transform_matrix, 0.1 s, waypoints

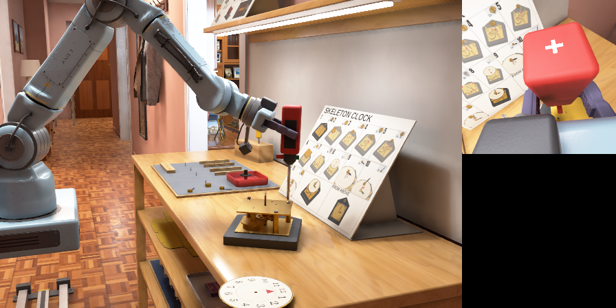R 659 -282 237, 79 -46 -41, -50 -87 0, 41. Base. Camera 171 -1255 387, 32 93 -19, 94 -33 0
matrix: 0.353 -0.500 0.791 0.659 -0.203 -0.866 -0.457 -0.282 0.913 0.001 -0.408 0.237; gripper: 0.041
base: 0.000 0.000 0.000

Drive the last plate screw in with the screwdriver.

matrix: 0.349 -0.511 0.786 0.659 -0.201 -0.860 -0.470 -0.283 0.915 0.006 -0.403 0.238; gripper: 0.032
